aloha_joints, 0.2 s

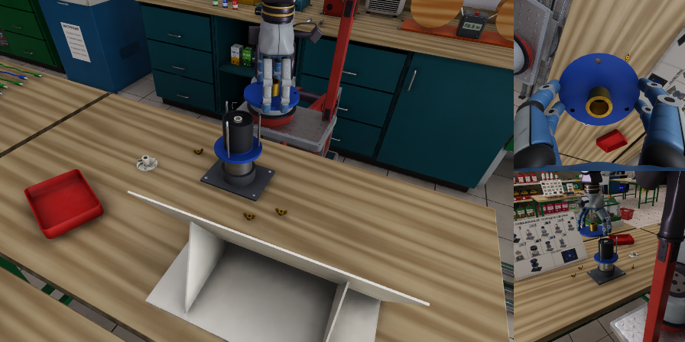R joints -22 -5 115 -1 70 -8, 651 134 273, 1 -1 -100, 87 50 1, 112, tips 19 -64 148, 18 63 148, -18 63 148, -18 -64 148. Torso joints 329. Base. Camera 1255 375 611, -68 -30 -66, -43 90 3
[-0.377, -0.093, 2.012, -0.009, 1.216, -0.142, 0.88, 0.019, -0.064, 0.148, 0.018, 0.063, 0.148, -0.018, 0.063, 0.148, -0.018, -0.064, 0.148, 0.329, 0.000, 0.000, 0.000]

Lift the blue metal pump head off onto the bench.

[-0.516, -0.057, 2.028, -0.004, 1.166, -0.006, 0.77, 0.019, -0.027, 0.148, 0.018, 0.007, 0.143, -0.018, 0.006, 0.143, -0.018, -0.006, 0.143, 0.329, 0.000, 0.000, 0.000]
